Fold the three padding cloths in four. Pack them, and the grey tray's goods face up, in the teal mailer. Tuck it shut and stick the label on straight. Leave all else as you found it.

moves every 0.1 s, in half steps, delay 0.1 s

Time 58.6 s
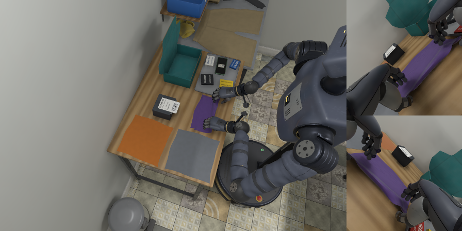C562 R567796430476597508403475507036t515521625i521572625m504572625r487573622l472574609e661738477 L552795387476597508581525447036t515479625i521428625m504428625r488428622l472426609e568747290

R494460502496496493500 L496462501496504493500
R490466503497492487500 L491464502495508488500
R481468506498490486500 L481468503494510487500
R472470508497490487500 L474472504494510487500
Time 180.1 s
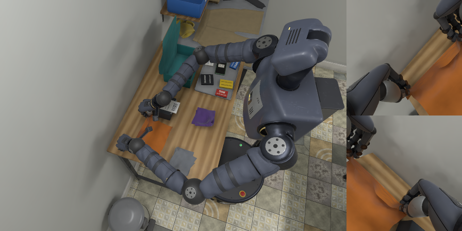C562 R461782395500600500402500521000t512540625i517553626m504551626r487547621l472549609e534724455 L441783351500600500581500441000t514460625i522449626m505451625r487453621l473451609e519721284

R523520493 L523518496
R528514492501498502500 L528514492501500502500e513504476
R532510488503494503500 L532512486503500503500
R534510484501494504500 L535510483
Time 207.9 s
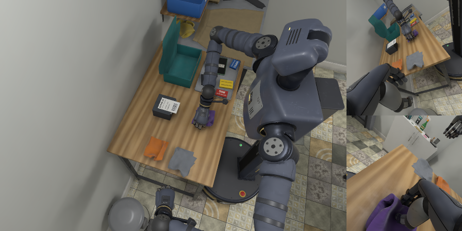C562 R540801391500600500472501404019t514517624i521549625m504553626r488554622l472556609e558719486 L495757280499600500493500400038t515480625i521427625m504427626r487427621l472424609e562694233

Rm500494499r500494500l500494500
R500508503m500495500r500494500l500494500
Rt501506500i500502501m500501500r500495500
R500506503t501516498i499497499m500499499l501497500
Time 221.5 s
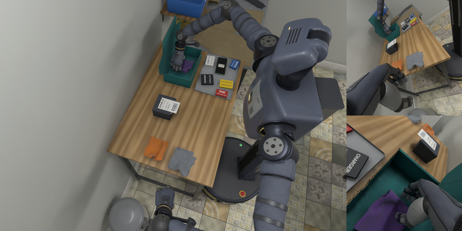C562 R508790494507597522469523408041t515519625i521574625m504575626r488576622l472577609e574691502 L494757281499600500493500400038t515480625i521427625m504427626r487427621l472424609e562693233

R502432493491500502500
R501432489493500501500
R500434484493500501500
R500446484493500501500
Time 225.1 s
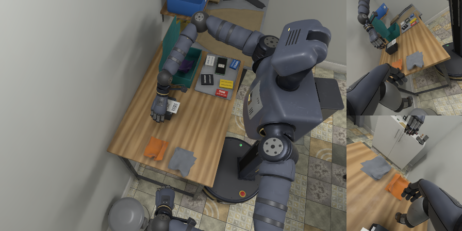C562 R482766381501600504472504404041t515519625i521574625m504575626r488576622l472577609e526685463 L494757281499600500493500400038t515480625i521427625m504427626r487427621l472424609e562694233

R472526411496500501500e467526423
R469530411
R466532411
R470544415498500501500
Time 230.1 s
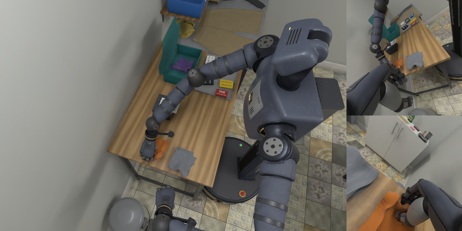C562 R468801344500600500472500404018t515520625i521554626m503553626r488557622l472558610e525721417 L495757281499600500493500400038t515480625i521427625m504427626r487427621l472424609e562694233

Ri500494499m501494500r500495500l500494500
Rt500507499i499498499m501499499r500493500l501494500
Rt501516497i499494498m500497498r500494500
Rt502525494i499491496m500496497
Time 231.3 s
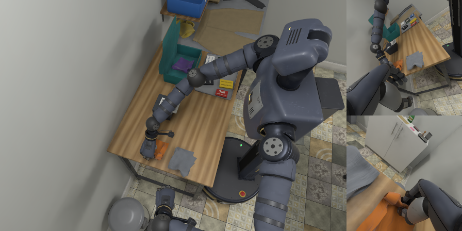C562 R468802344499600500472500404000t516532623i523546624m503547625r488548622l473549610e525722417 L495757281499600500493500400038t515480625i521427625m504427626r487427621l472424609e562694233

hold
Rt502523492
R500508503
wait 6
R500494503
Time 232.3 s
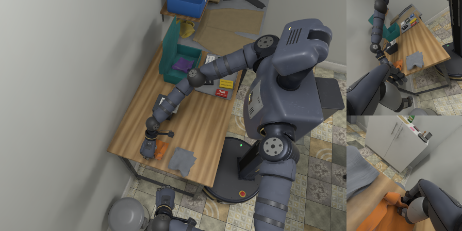C562 R468801344500600500472500404000t516532624i523547625m503547626r488548622l473549610e525722417 L495757281499600500493500400038t515480625i521427625m504427626r487427621l472424609e562694233

R502486506
R502470512e494494534
R504456515
R507444520
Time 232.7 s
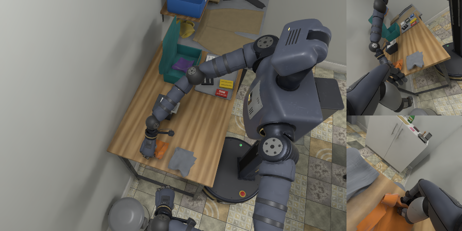C562 R468797345500600500472500404000t516532624i523547624m503547626r488548622l473549610e524720423 L494757280499600500493500400038t515480625i521427625m504427626r487427621l472424609e562694233

R507438523
R508436528500498497500
R510438528
R512440529
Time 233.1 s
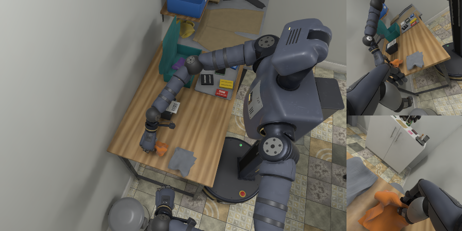C562 R470784351500600500473500404000t516532624i523547624m503547626r488547622l473549610e522712435 L494757281499600500493500400038t515480625i521427625m504427626r487427621l472424609e562694233

R514440532e494458552
R516442534
R516442534502502499500
R516444534504502499500
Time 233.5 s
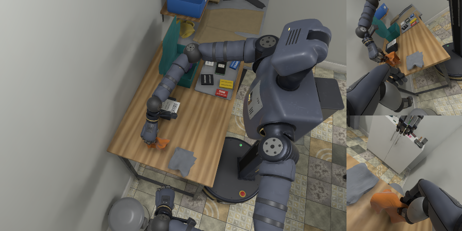C562 R473771357500600500472500404000t516532624i523547624m503547626r488547622l473549610e521704446 L494757281499600500493500400038t515480625i521427625m504427626r487427621l472424609e562694233

R514446535
R514452532503502497500
R515458530
R511468522502500499500
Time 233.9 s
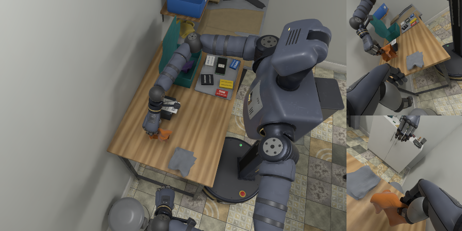C562 R477759365501600503471503404000t516532624i523547624m503547626r488547622l473549610e523697454 L494757281499600500493500400038t515480625i521427625m504427626r487427621l472424609e562694233

R507478515e504478517
R504488507e501484507
hold
hold
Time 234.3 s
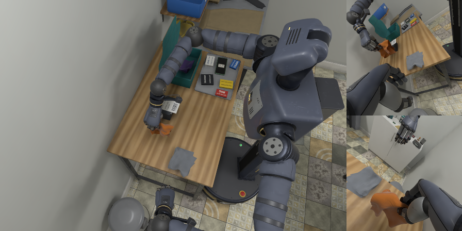C562 R478756367501600503471503404000t516532624i523547624m503547626r488547622l473549610e523694456 L494757281499600500493500400038t515480625i521427625m504427626r487427621l472424609e562694233

hold
hold
hold
hold
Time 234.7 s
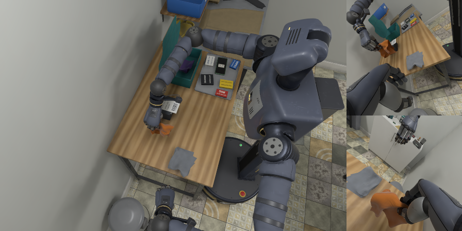C562 R478756367501600503471503404000t516532624i523547624m503547626r488547622l473549610e523694456 L494757281499600500493500400038t515480625i521427625m504427626r487427621l472424609e562694233

hold
hold
hold
hold
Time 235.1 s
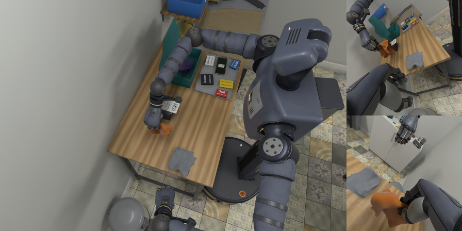C562 R478756367501600503471503404000t516532624i523547624m503547626r488547622l473549610e523694456 L494757281499600500493500400038t515480625i521427625m504427626r487427621l472424609e562694233

hold
hold
hold
hold
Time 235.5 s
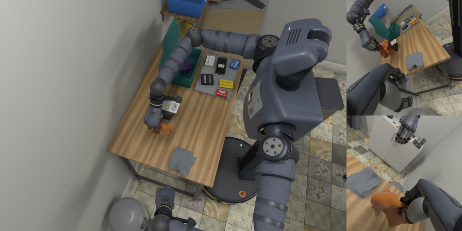C562 R478756367501600503471503404000t516532624i523547624m503547626r488547622l473549610e523694456 L494757281499600500493500400038t515480625i521427625m504427626r487427621l472424609e562694233

hold
R505494512
R510488528
R515480545502500499500
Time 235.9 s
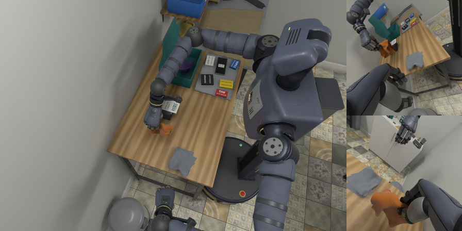C562 R479755369501600503471503404000t516532624i523547624m503547626r488547622l473549610e525694459 L494757280499600500493500400038t515480625i521427625m504427626r487427621l472424609e562694233

R518476561
R522474576503502500500
R526476583
R526482586502500499500e546482566
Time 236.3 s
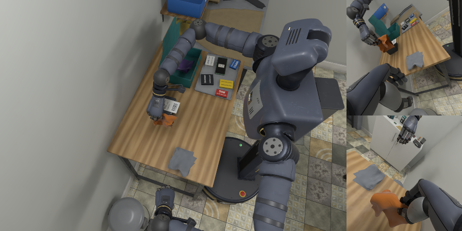C562 R484750385501600505470505405000t516532624i523547624m503547626r488547622l473549610e532691472 L494757281499600500493500400038t515480625i521427625m504427626r487427621l472424609e562694233

R523488588503500497500
R521494590
R521498590
R522498591502500499500
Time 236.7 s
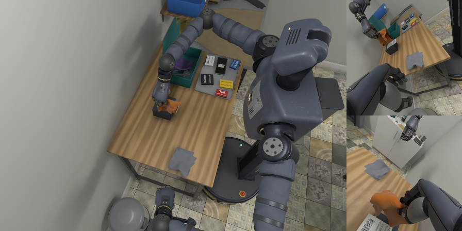C562 R489748404502600506470506405000t516532624i523547624m503547626r488547622l473549610e544689485 L494757281499600500493500400038t515480625i521427625m504427626r487427621l472424609e562694233

R522498591
R521498593503500497500e557490543
R519498591
R519498591503500500500
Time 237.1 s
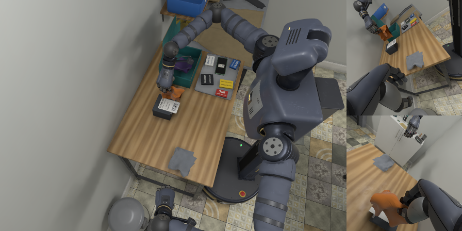C562 R493748422503600507470508405000t516532624i523547624m503547626r488547622l473549610e557688494 L495757281499600500493500400038t515480625i521427625m504427626r487427621l472424609e562694233

R522498591503502500500
R521498593
R521500593503500497500
R519500591503500497500
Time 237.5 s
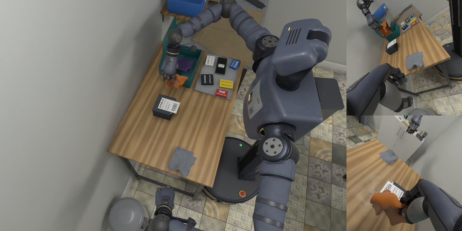C562 R498747444503600509470509405000t516532624i523547624m503547626r488547622l473549610e570688501 L495757281499600500493500400038t515480625i521427625m504427626r487427621l472424609e562694233

R519498591e548490517
R519500591502500499500e547486515
R519502594503502500500
R519504594504502499500
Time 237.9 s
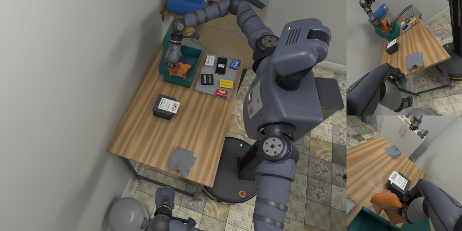C562 R502747461503599510469510405000t516532624i523547624m503547626r488547622l473549610e580686504 L494757281499600500493500400038t515480625i521427625m504427626r487427621l472424609e562694233

R519504597
R518508595503500497500
R518512595
R515516592504500499500
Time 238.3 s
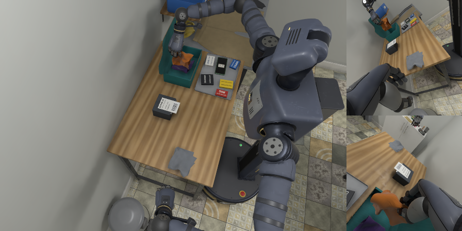C562 R506749482504599512469512406000t516532624i523547624m503547626r488547622l473549610e586686505 L494757281499600500493500400038t515480625i521427625m504427626r487427621l472424609e562694233

R516520586
R515528576
R514536569
R512548558
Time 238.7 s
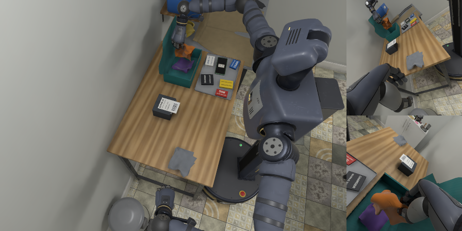C562 R510754500504599513469514406000t516532624i523547624m503547626r488547622l473549610e587687505 L494757281499600500493500400038t515480625i521427625m504427626r487427621l472424609e562694233

R509556545
R506550532
R504536520
R502518509
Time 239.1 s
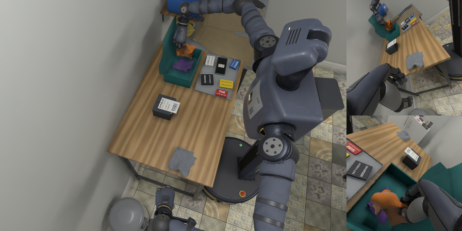C562 R512764509505599513469514406000t516532624i523547624m503547626r488547622l473549610e585690504 L494757281499600500493500400038t515480625i521427625m504427626r487427621l472424609e562694233

R501506502
hold
hold
hold
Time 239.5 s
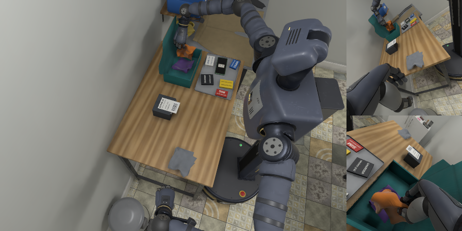C562 R512766509505599513469514406000t516532624i523547624m503547626r488547622l473549610e584691504 L494757281499600500493500400038t515480625i521427625m504427626r487427621l472424609e562694233

hold
hold
hold
hold
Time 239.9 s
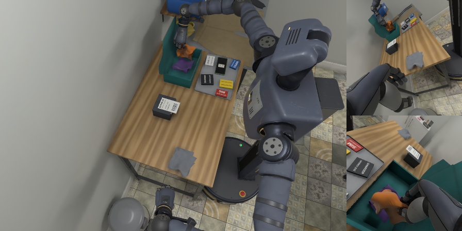C562 R512766509505599513469514406000t516532624i523547624m503547626r488547622l473549610e584690504 L494757281499600500493500400038t515480625i521427625m504427626r487427621l472424609e562694233

hold
hold
R500506497
R499514493
R496522485e493500498
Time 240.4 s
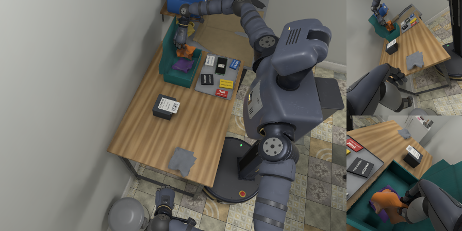C562 R512767509505599513469514406000t516532624i523547624m503547626r488547622l473549610e584691504 L494757281499600500493500400038t515480625i521427625m504427626r487427621l472424609e562694233

R494528481498502501500e493502498
R493532477496502501500e487508498
R492536472494500502500
R488534468494500502500
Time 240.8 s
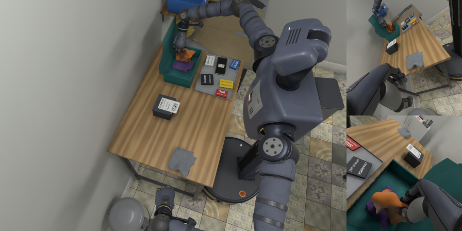C562 R510774504504599511468511406000t516532624i523547624m503547626r488547622l473549610e582692504 L494757281499600500493500400038t515480625i521427625m504427626r487427621l472424609e562694233

R490532467494500502500
R490530464493500504500
R490530464491500502500
R489528465490500503500
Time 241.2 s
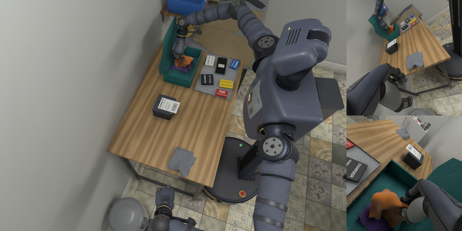C562 R508780497502600506468506406000t516532624i523547624m503547626r488547622l473549610e579696503 L494757281499600500493500400038t515480625i521427625m504427626r487427621l472424609e562694233

R489530465488500505500
R489530465488500505500
R489530465490500503500
R489530465490500503500
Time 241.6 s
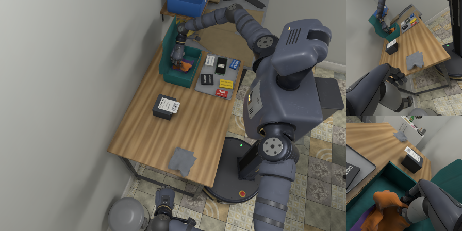C562 R505787488499600497468497405000t516532624i523547624m503547626r488547622l473549610e576700501 L494757281499600500493500400038t515480625i521427625m504427626r487427621l472424609e562694233

R490530467490500503500
R491530471493500504500
R492526475494500502500
R496520483494500502500e486510493
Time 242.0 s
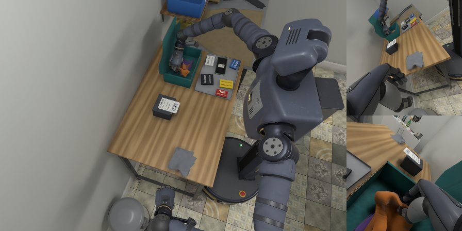C562 R503794482497600491468491406000t516532624i523547624m503547626r488547622l473549610e573705499 L494757281499600500493500400038t515480625i521427625m504427626r487427621l472424609e562694233

R498514488496500501500
R499506493
hold
hold
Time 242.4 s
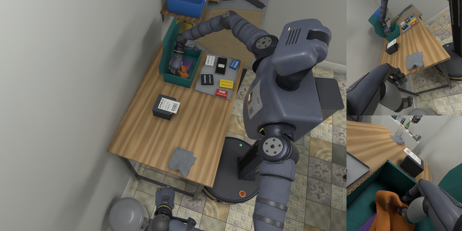C562 R503796480497599489468489406000t516532624i523547624m503547626r488547622l473549610e571706498 L494757281499600500493500400038t515480625i521427625m504427626r487427621l472424609e562694233

hold
Rt501520493i497491496m502496497r499502500l499502500
Rt500509497i498504500m501506499r499506501l498510501
Rt500496500i500517501m500521502r500515500l498517501
R500500500t500491500i500522501m500524502r500517500l500517500
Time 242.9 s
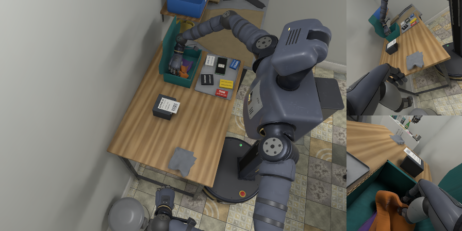C562 R503796480497599489468489406004t515534623i521551626m503555626r487554622l471559610e571706498 L494757281499600500493500400038t515480625i521427625m504427626r487427621l472424609e562694233

Rt500488501i500520499m501516499r501512499l501510499
Rt500493501i499511500m501507499r500509499l501506499
Ri500503500m501502498l501505499
R500500500r500504500
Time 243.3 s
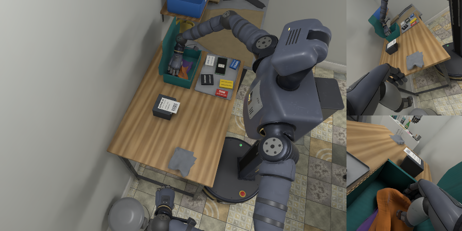C562 R503796480497599489468489406033t515523624i521570626m504571625r487569621l472571609e571706498 L494757281499600500493500400038t515480625i521427625m504427626r487427621l472424609e562694233

Rm500499500
hold
hold
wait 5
R500486500
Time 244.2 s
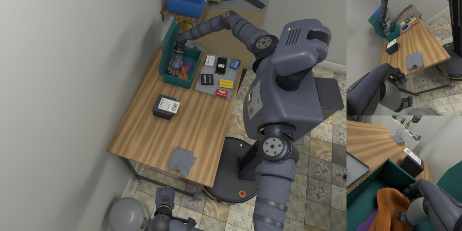C562 R503796480497599489468489406032t515523625i521570625m504570625r488570621l473573609e571706498 L494757281499600500493500400038t515480625i521427625m504427626r487427621l472424609e562694233

R500468500
R502450499503500500500
R503438497506498498500
R506430498510498497500
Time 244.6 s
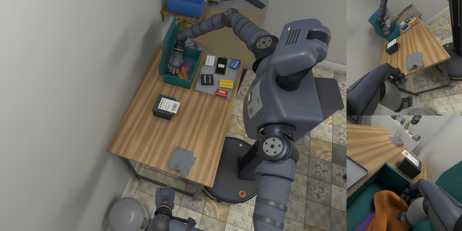C562 R503788480497600491468490406032t515523625i521570625m504570625r488570621l473573609e575700501 L494757281499600500493500400038t515480625i521427625m504427626r487427621l472424609e562694233

R509432498513498497500
R510446497510500497500
R509462498507500496500
R506480500
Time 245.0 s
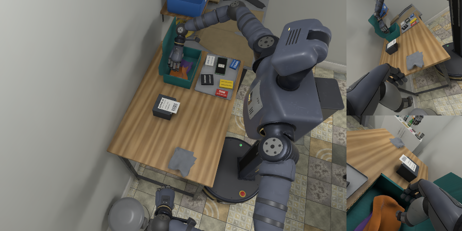C562 R505774479499600499469499405032t515523625i521570625m504570625r488571621l473573609e580694503 L495757281499600500493500400038t515480625i521427625m504427626r487427621l472424609e562694233

hold
hold
hold
R501496486t500495500i500505500m500505500r500505500l500505500
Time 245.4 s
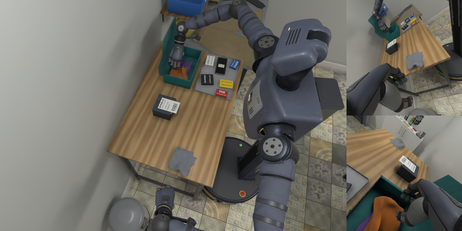C562 R505773480500600500469500405032t515523625i521570625m504570625r488571621l473573609e581694503 L494757281499600500493500400038t515480625i521427625m504427626r487427621l472424609e562694233

R501492470
R500484453
R501480439e498486501
R502478425
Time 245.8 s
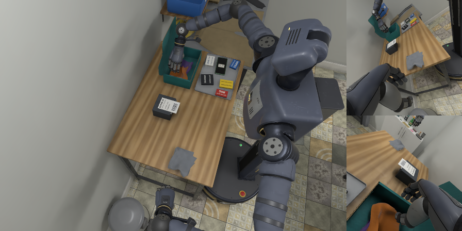C562 R505771470500600500469500405042t515519625i521575625m504575625r488575621l472577609e581692503 L494757281499600500493500400038t515480625i521427625m504427626r487427621l472424609e562694233

R501476415
R503480411
R503486411500500500500
R503492411
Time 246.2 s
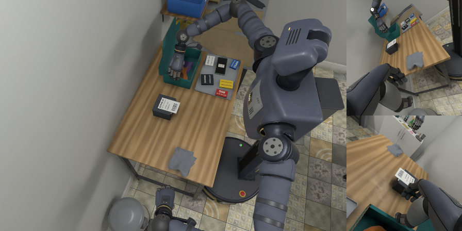C562 R505766452500600500469500405042t515518625i521575625m504575625r488575621l472577609e578691503 L495757281499600500493500400038t515480625i521427625m504427626r487427621l472424609e562694233

R503498411
R503500408500502500500e460502487
R506502408e455500483
R505502410
